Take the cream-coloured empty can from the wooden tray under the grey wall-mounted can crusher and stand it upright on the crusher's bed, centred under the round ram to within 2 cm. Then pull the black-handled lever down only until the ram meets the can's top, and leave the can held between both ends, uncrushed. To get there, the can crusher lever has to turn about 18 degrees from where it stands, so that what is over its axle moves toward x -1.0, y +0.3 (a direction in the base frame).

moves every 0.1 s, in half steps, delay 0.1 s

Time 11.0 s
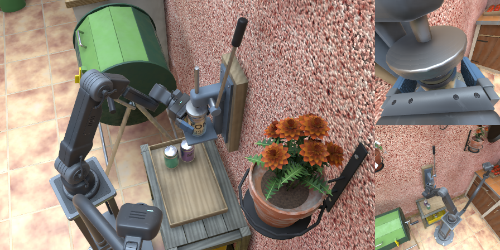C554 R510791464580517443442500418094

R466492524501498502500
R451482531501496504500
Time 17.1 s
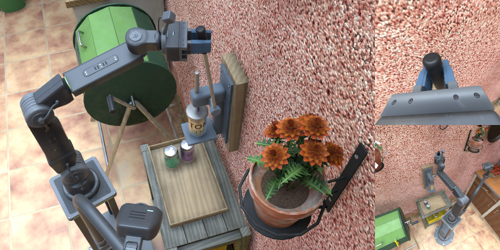C554 R515682450600502499499505400025

hold
hold
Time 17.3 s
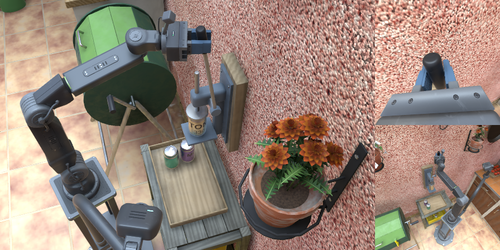C554 R515682450600502499498505400036

R500500500500500500540
R487500498499500498540
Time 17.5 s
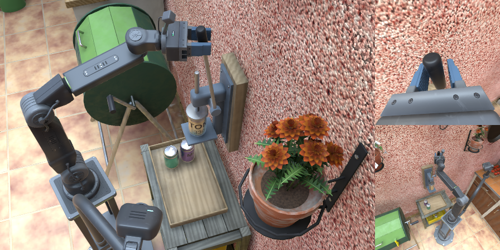C554 R515682450600502498498505400047

R467500496499500498540
R451498498502500499534
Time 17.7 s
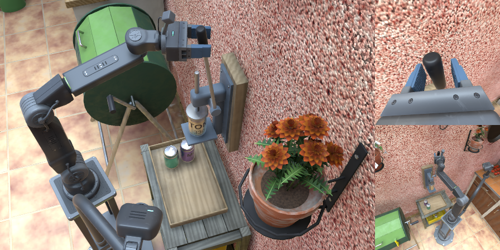C554 R513682449600501498498505400065

R439500500
R433500502
